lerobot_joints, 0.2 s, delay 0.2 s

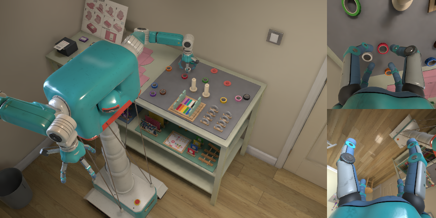R joints 5 146 7 107 -33 83 107, 317 -385 509, 0 0 -100, 0 100 0, 126, tips 0 -73 123, 72 0 123, 0 72 123, -72 0 123. L joints -41 52 37 101 -116 88 -84, 117 662 104, 1 0 -100, 49 -87 0, 52, tips 0 33 123, 33 0 123, 0 -33 123, -33 0 123. Torso joints 590. Base. Camera 912 -646 1443, -40 52 -75, 81 58 -3
{"right_j1.pos": 4.7, "right_j2.pos": 146.3, "right_j3.pos": 6.8, "right_j4.pos": 107.4, "right_j5.pos": -32.9, "right_j6.pos": 83.5, "right_j7.pos": 106.6, "right_grip.pos": 100, "right_thumb_x.pos": 0.0, "right_thumb_y.pos": -72.6, "right_thumb_z.pos": 123.2, "right_index_x.pos": 72.4, "right_index_y.pos": 0.0, "right_index_z.pos": 123.3, "right_middle_x.pos": 0.0, "right_middle_y.pos": 72.4, "right_middle_z.pos": 123.3, "right_ring_x.pos": -72.4, "right_ring_y.pos": 0.0, "right_ring_z.pos": 123.3, "left_j1.pos": -41.3, "left_j2.pos": 51.9, "left_j3.pos": 37.0, "left_j4.pos": 101.4, "left_j5.pos": -115.6, "left_j6.pos": 88.1, "left_j7.pos": -83.9, "left_grip.pos": 42, "left_thumb_x.pos": 0.0, "left_thumb_y.pos": 33.1, "left_thumb_z.pos": 123.2, "left_index_x.pos": 32.6, "left_index_y.pos": 0.0, "left_index_z.pos": 123.0, "left_middle_x.pos": 0.0, "left_middle_y.pos": -32.7, "left_middle_z.pos": 123.0, "left_ring_x.pos": -32.6, "left_ring_y.pos": 0.0, "left_ring_z.pos": 123.0, "t1.pos": 590.0, "forward.pos": 0.0, "left.pos": 0.0, "turn_left.pos": 0.0}

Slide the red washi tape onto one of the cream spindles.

{"right_j1.pos": 4.7, "right_j2.pos": 146.3, "right_j3.pos": 6.8, "right_j4.pos": 107.5, "right_j5.pos": -32.9, "right_j6.pos": 83.4, "right_j7.pos": 106.6, "right_grip.pos": 100, "right_thumb_x.pos": 0.0, "right_thumb_y.pos": -72.5, "right_thumb_z.pos": 123.2, "right_index_x.pos": 72.3, "right_index_y.pos": 0.0, "right_index_z.pos": 123.3, "right_middle_x.pos": 0.0, "right_middle_y.pos": 72.3, "right_middle_z.pos": 123.3, "right_ring_x.pos": -72.3, "right_ring_y.pos": 0.0, "right_ring_z.pos": 123.3, "left_j1.pos": -40.5, "left_j2.pos": 47.7, "left_j3.pos": 32.6, "left_j4.pos": 97.4, "left_j5.pos": -120.0, "left_j6.pos": 82.9, "left_j7.pos": -84.5, "left_grip.pos": 42, "left_thumb_x.pos": 0.0, "left_thumb_y.pos": 34.0, "left_thumb_z.pos": 123.5, "left_index_x.pos": 33.2, "left_index_y.pos": 0.0, "left_index_z.pos": 123.4, "left_middle_x.pos": 0.0, "left_middle_y.pos": -33.2, "left_middle_z.pos": 123.4, "left_ring_x.pos": -33.2, "left_ring_y.pos": 0.0, "left_ring_z.pos": 123.4, "t1.pos": 590.7, "forward.pos": -0.1, "left.pos": 0.0, "turn_left.pos": 0.0}
